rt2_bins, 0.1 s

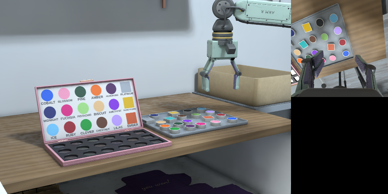R 631 -48 117, 0 0 -100, -36 -93 0, 89. Base. Camera -332 812 345, 84 -50 -20, -52 -86 -1

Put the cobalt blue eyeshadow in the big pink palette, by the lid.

0 123 125 121 128 129 114 141 128 128 128
